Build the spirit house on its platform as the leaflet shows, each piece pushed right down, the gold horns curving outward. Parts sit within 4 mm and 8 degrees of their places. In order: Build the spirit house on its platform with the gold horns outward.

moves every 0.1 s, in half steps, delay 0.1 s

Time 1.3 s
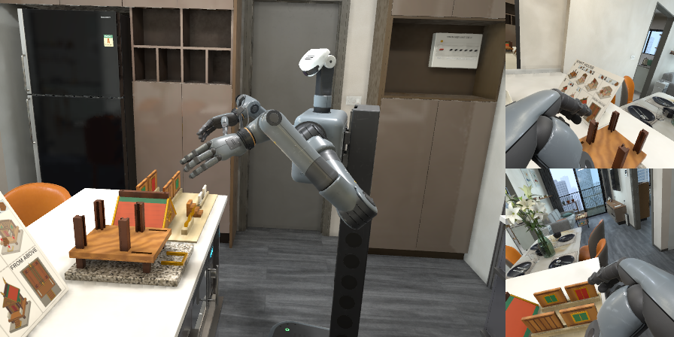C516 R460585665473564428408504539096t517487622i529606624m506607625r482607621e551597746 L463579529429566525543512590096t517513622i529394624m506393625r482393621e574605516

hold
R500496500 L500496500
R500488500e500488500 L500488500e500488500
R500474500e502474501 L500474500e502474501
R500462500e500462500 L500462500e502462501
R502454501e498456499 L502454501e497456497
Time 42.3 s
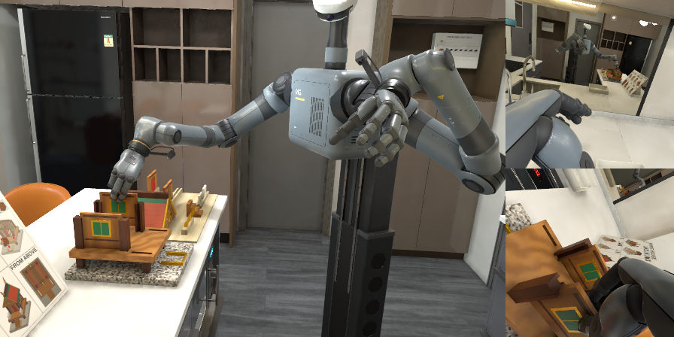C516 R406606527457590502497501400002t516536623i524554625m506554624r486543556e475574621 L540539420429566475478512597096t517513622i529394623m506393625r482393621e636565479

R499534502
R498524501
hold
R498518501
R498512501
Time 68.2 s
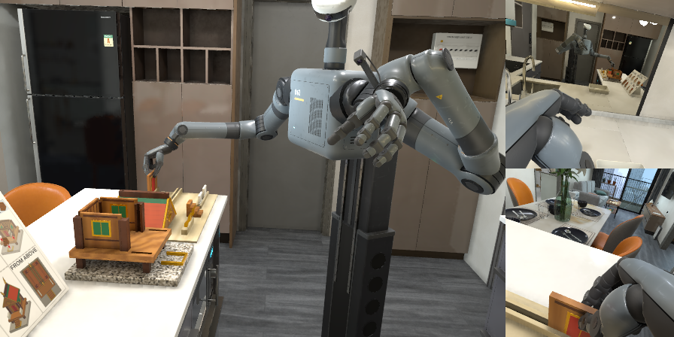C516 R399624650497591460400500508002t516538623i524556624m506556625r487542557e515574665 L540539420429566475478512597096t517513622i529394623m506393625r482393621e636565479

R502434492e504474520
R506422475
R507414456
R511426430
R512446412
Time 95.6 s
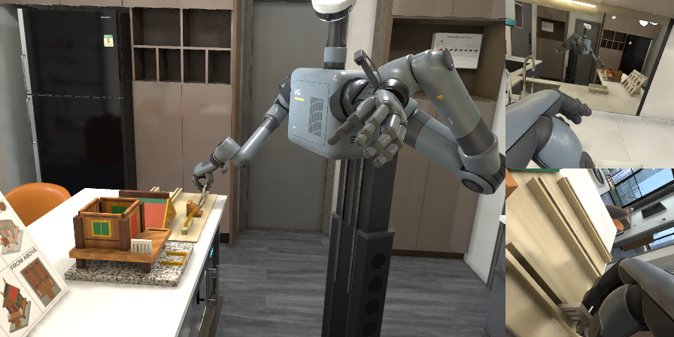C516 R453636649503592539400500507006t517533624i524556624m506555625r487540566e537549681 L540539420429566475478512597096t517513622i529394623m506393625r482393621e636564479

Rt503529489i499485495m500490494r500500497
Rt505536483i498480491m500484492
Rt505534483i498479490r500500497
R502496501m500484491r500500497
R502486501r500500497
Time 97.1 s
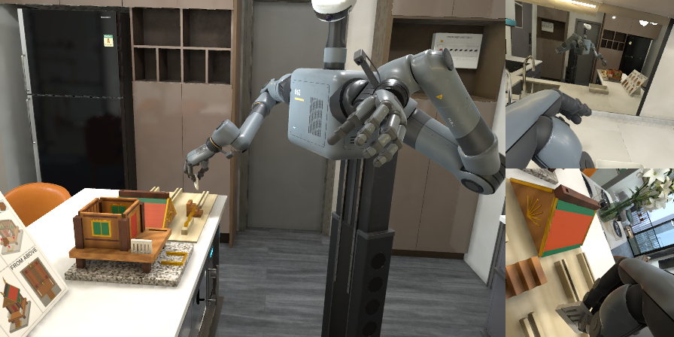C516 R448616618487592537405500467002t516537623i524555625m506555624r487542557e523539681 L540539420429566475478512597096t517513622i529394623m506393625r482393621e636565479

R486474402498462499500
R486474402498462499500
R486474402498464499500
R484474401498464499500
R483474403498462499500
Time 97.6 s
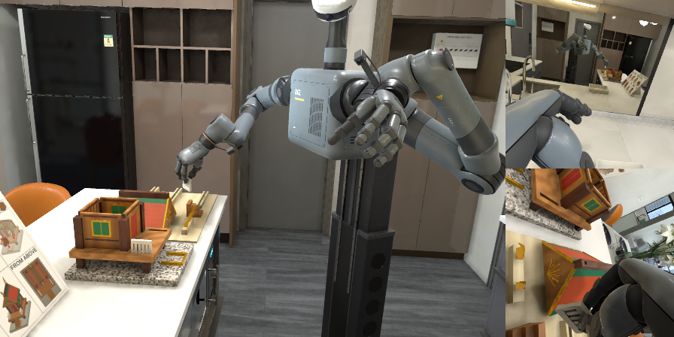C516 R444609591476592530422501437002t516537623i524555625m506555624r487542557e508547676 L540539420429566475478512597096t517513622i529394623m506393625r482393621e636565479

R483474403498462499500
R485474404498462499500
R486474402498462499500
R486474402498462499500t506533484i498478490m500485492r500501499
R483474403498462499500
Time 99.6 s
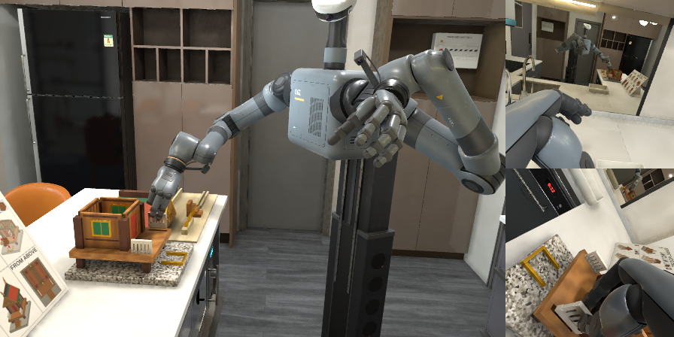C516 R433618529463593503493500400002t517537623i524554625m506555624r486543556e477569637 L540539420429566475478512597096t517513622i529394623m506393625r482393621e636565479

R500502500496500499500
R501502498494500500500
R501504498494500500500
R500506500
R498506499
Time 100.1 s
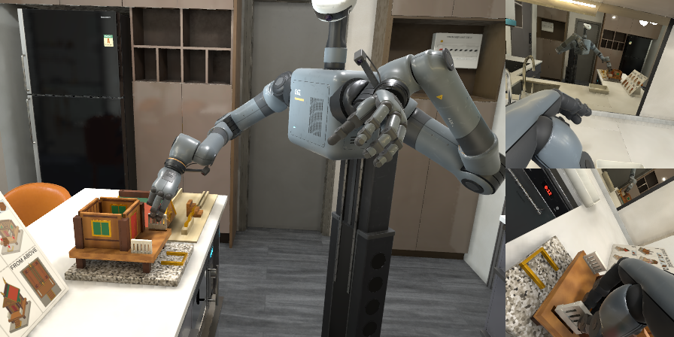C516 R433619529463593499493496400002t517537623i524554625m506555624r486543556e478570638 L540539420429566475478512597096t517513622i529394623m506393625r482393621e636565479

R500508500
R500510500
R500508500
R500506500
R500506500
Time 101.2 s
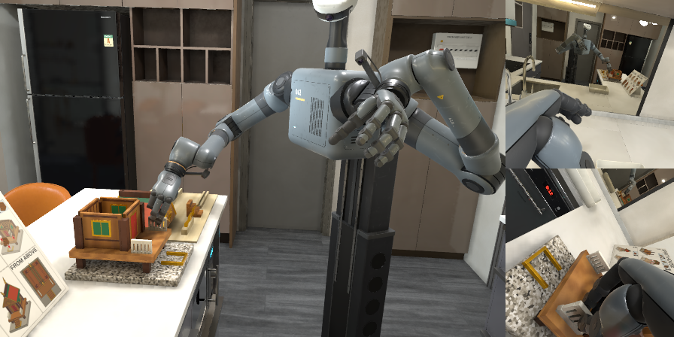C516 R433622528463593498494496400002t517537623i524554625m506555624r486543556e479571637 L540539420429566475478512597096t517513622i529394623m506393625r482393621e636565479

R498528501503498497500
R497528503
R499524504
Rt506535483i498481491m500486492
R499518504
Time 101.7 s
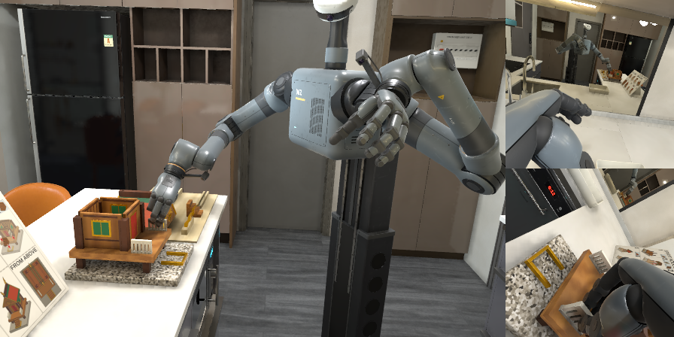C516 R433623528463593498495496400002t516536623i524554625m506554624r486543556e479571637 L541539420429566475478512597096t517513622i529394623m506393625r482393621e636565479

R499512504
R499506504
R499502504
R499500502
hold
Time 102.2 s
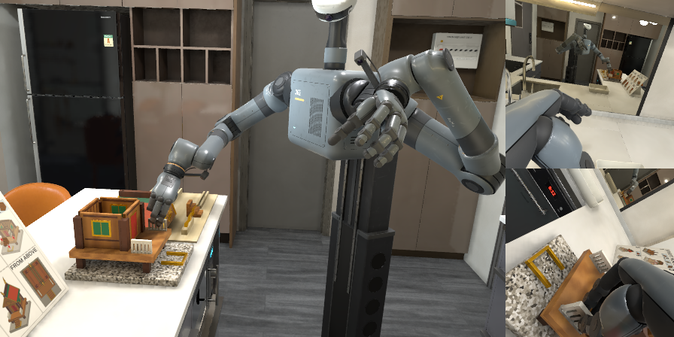C516 R433623528464593499495497400002t516536623i524554625m506554624r486543556e478571637 L540539420429566475478512597096t517513622i529394624m506393625r482393621e636565479

hold
Rt502518493i499490496m500492496
Rt500499500i500499500m500499500
Ri500501500m500501500
R499502502t500499500i500501500m500501500
Rt500499500i500502500m500502500
Rt500498500i500502500m500503500
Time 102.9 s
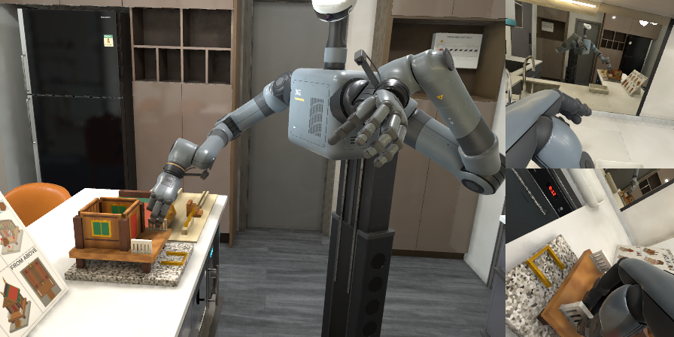C516 R433623529464593499495497400006t516534623i524557626m506557624r486543556e478570637 L540539420429566475478512597096t517513622i529394623m506393625r482393621e636565479

Rt500492500i501513500m500509500r500498504
Rt501488500i501514499m500514500r500499505
Rt501485500i502516499m500516500r500499505
Rt501484500i501515499m500517500r500499506
Rt500483500i502516500m500517500
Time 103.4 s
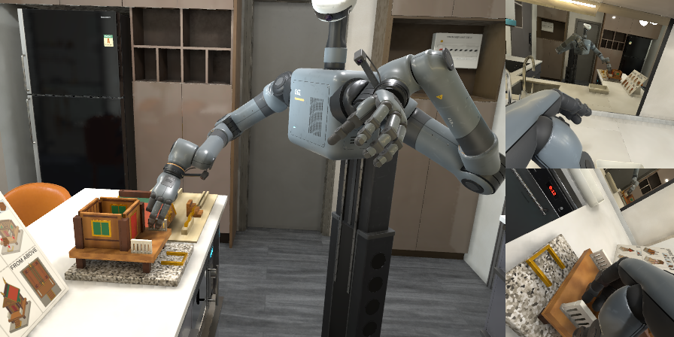C516 R433623529464593499495497400038t517520624i526574625m506574625r487542561e479571637 L540539420429566475478512597096t517513622i529394623m506393625r482393621e636565479

Rt500485500i501515500m500515500r500499504
Rt500491500
hold
Ri500501500
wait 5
R500496500
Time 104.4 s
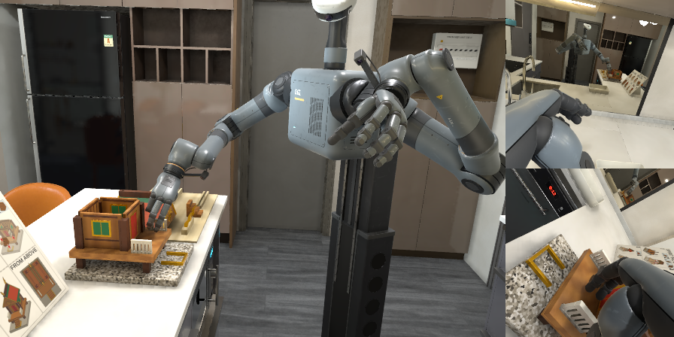C516 R433623529464593499495497400072t517503624i528591625m506591625r487540566e478571637 L540539420429566475478512597096t517513622i529394623m506393625r482393621e636565479

R500488500
R501474504
R503460511
R507460533
R514474565501500502500
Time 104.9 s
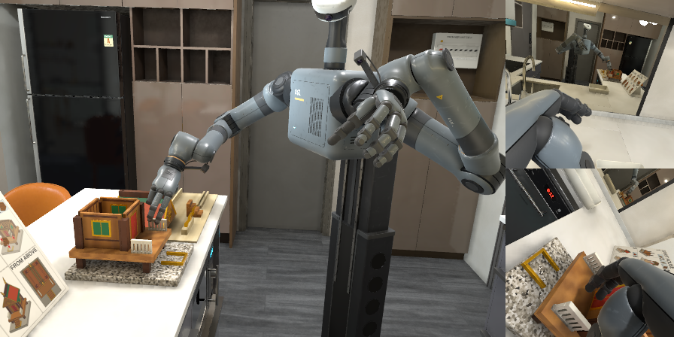C516 R433616530464593499495497400072t517503624i528591625m506591625r487540566e478568639 L540539420429566475478512597096t517513622i529394623m506393625r482393621e636565479

R521492588
R522504599501500502500e540452583
R522512601
R521514598501502502500
R521514596503502503500
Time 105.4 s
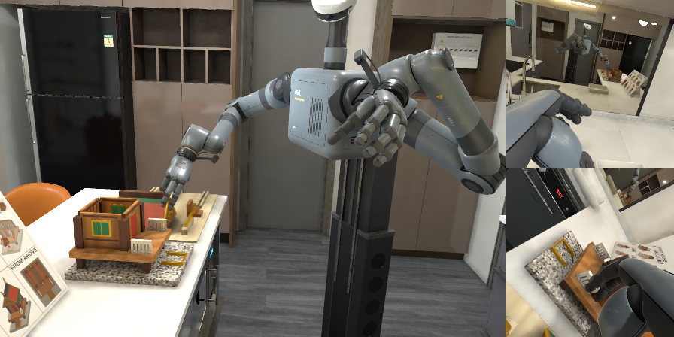C516 R439616555462592500495497400072t517503624i528591625m506591625r487540566e487557659 L540539420429566475478512597096t517513622i529394623m506393625r482393621e636565479

R523512597503500503500
R522512599
R521514598501502502500
R519514596503502503500
R518512591503500503500
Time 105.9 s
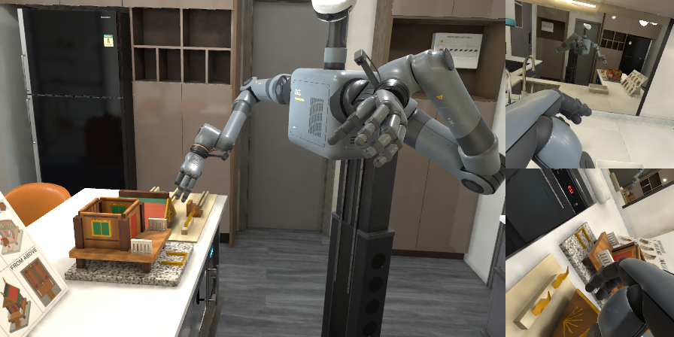C516 R445619582459591502493499400072t517503624i528591625m506591625r487540566e501538674 L540539420429566475478512597096t517513622i529394623m506393625r482393621e636565479

R517516582
R517532568502500501500
R512542552
R503538530501502502500
R501528511
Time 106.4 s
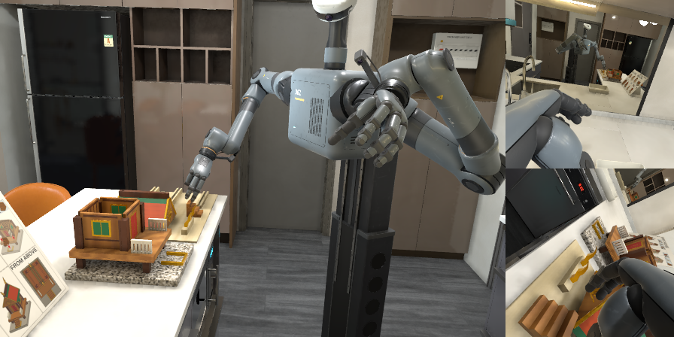C516 R449626600458591503494500400072t517503624i528591625m506591625r487540566e512528679 L540539420429566475478512597096t517513622i529394623m506393625r482393621e636565479

R499514502
hold
R501500498
hold
R502502501t500503500i500497500m500496500
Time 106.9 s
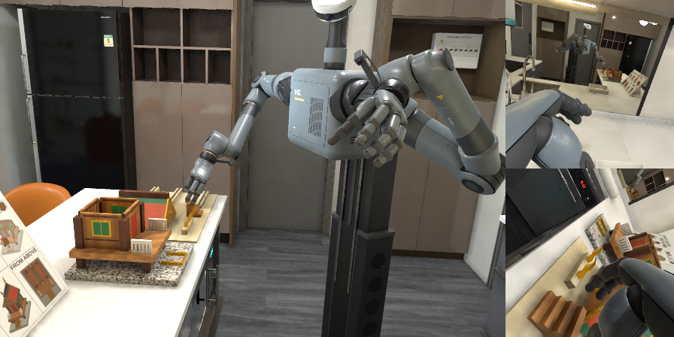C516 R449629601457590503493501400072t517503624i528591625m506591625r487540566e513532679 L540539420429566475478512597096t517513622i529394623m506393625r482393621e636565479

R505510504499502498500t500504500i500495500m500495500
R507522504t500504500m500495500
R506536502t500504500i500495500m500495500
R502542501t500504500i500495500m500495500
R500536500t500504500i500495500m500495500
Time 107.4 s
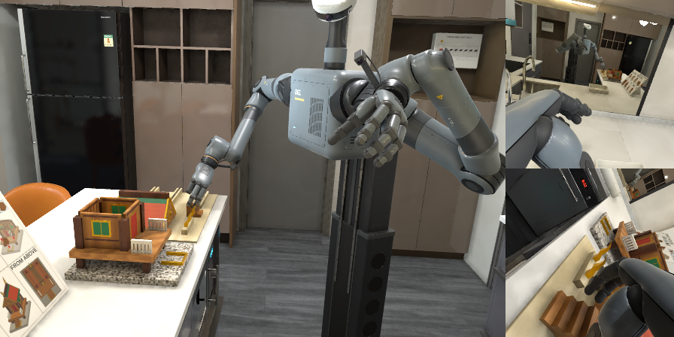C516 R450635601458591503493500400061t517508624i527585625m506584625r487540566e514536679 L540539420429566475478512597096t517513622i529394623m506393625r482393621e636565479

R500524500t500504500i500495500m500495500
R502512501t500504500i500495500m500495500
Rt500504500i500495500m500495500
Rt500504500i500495500m500495500
Rt500504500i500495500m500495500
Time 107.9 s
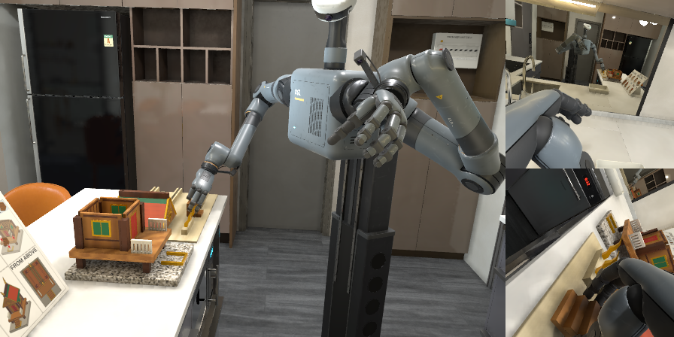C516 R450639601458591503493500400047t517513624i526577625m506577625r487540566e515542679 L540539420429566475478512597096t517513622i529394623m506393625r482393621e636565479

Rt500499500i500498500m500500499
Rt500510499i500496499m500496499r500500499
Rt502525495i499490498m500490497r500500497
Rt503537490i499483496m500483495
Rt503536490r500500497
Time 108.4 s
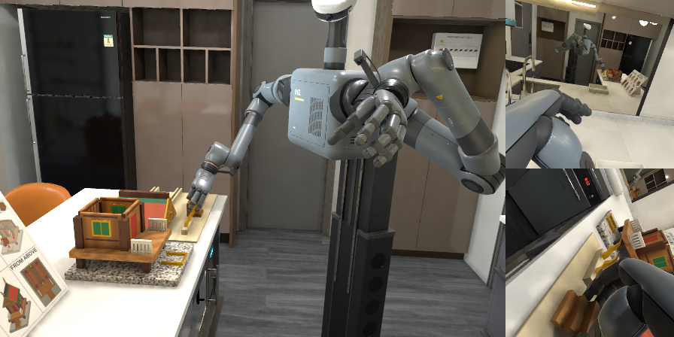C516 R450639601458591503493500400043t517516623i526575625m506575624r487540564e515542679 L540539420429566475478512597096t517513622i529394623m506393625r482393621e636565479

Rt503537489i498480495m500481494r500500497
Rr500500497
Rt504536489r500500497
R500496500r500500497
R500486500
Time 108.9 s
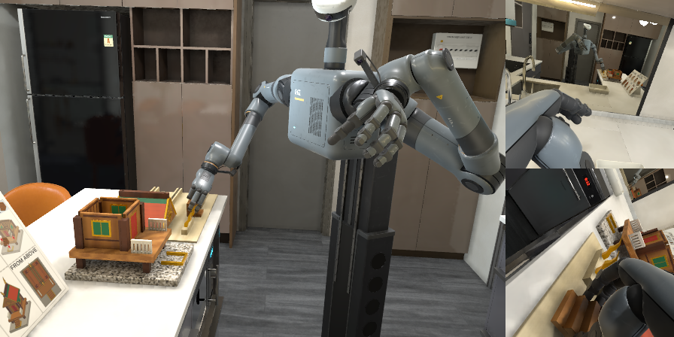C516 R450639601458591503493500400042t516516623i526574625m506575624r487540560e515542679 L540539420429566475478512597096t517513622i529394623m506393625r482393621e636565479

R501470498
R500446494t505537489r500501499
R499428481
R501420461
R501424442r500501499
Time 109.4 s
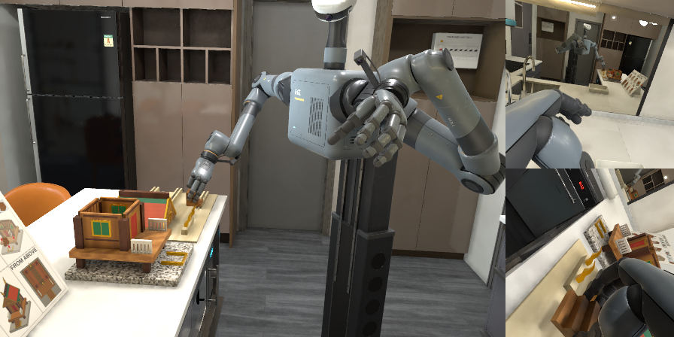C516 R450626598458591503493500400042t516516624i526574625m506574624r487541558e513532679 L540539420429566475478512597096t517513622i529394623m506393625r482393621e636565479

R498440424
R495458413
R495474407498500499500
R497484401499500498500
R498488397
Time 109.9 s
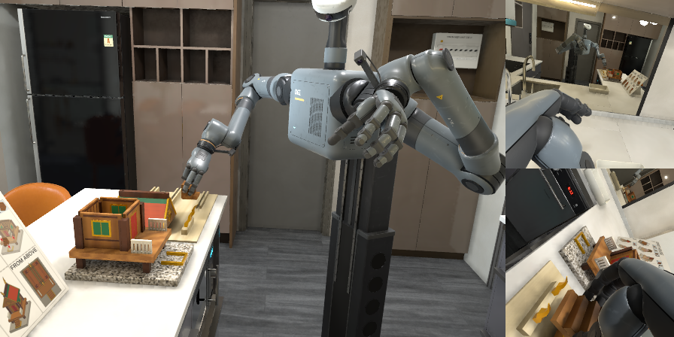C516 R449614576459591503492500400042t516516624i526574625m506574624r487542557e504534675 L540539420429566475478512597096t517513622i529394623m506393625r482393621e636565479

R498488395
R498488395
R496490394500500500500
R496490394
R497490399
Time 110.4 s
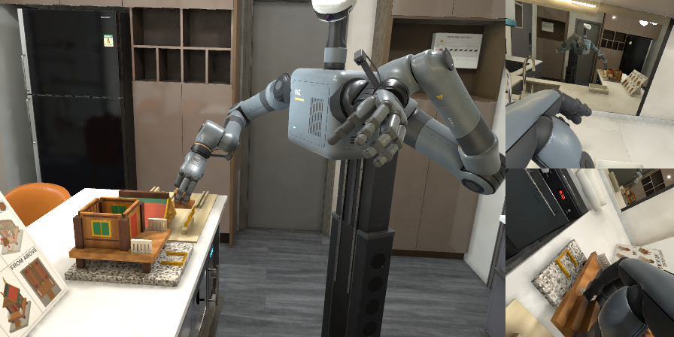C516 R448611547459591504492501400042t516516624i526574625m506574624r487542557e490561659 L540539420429566475477512597096t517513622i529394623m506393625r482393621e636565479

R497490399
R497496399
R498510403498500499500
R497528411
R499550429
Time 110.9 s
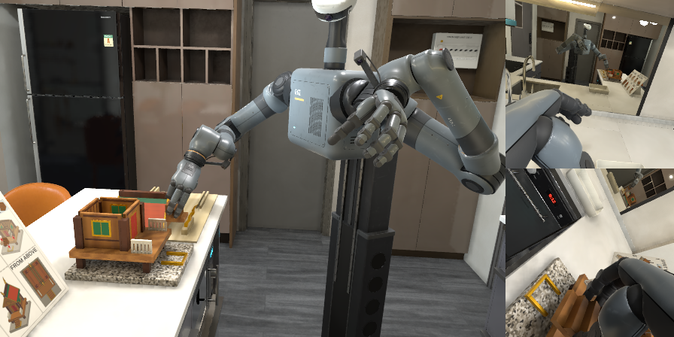C516 R448612520460591504492501400042t516516624i526574625m506574624r487542557e479573633 L540539420429566475477512597096t517513622i529394623m506393625r482393621e636565479

R499568449500500500500
R498576472
R497572489e515520486
R498556499e511512497
R499534502
